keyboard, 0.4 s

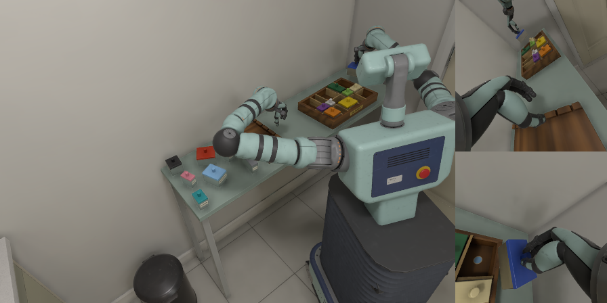R 558 818 1443, -1 100 2, -2 -2 100, 6, tips 13 30 104, 20 49 105, 5 49 105. L 120 833 1060, 0 100 1, -56 1 -83, 36, tips 12 -15 104, 20 -64 105, 6 -64 106. Base. Camera 978, -9 68 73, 99 13 0

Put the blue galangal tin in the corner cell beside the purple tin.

R> a83 r5 s50 i1 e4 x6 thumb 0 1 -1 index 0 -1 0 middle 0 -1 -1 L> a9 f2 s4 x1
